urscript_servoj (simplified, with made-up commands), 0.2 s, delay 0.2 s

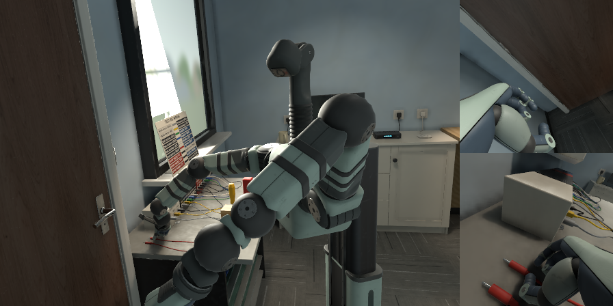R joints 86 36 39 54 60 15 71, 530 -545 13, 45 -22 -86, -51 -86 -5, 8, tips 15 25 91, 15 54 92, 5 37 62, -8 34 55. L joints 169 34 -23 107 -7 -26 -39, 478 382 306, -3 -17 -99, -99 16 0, 13, tips 14 -21 91, 14 -58 92, 6 -37 62, -8 -34 56. Torso joints 732. Base. Camera 448 892 739, -19 -95 -25, -97 22 -8
right: servoj([1.5007, 0.6265, 0.6797, 0.9344, 1.0462, 0.2562, 1.2403])
right: rq_move(229)
right: set_thumb([0.015, 0.025, 0.091])
right: set_index([0.015, 0.054, 0.092])
right: set_middle([0.005, 0.037, 0.062])
right: set_ring([-0.008, 0.034, 0.055])
left: servoj([2.9559, 0.5895, -0.3984, 1.8751, -0.1235, -0.4500, -0.6747])
left: rq_move(212)
left: set_thumb([0.014, -0.021, 0.091])
left: set_index([0.014, -0.058, 0.092])
left: set_middle([0.006, -0.037, 0.062])
left: set_ring([-0.008, -0.034, 0.056])
set_torso([0.732])
set_base([0.000, 0.000, 0.0000])

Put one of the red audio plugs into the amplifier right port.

right: servoj([1.4612, 0.6031, 0.6777, 0.8729, 1.0211, 0.2338, 1.2271])
right: rq_move(230)
right: set_index([0.015, 0.053, 0.091])
left: servoj([2.9569, 0.5893, -0.3991, 1.8759, -0.1236, -0.4499, -0.6750])
left: rq_move(211)
left: set_middle([0.006, -0.036, 0.062])
left: set_ring([-0.009, -0.034, 0.056])
set_base([0.000, 0.000, -0.0001])
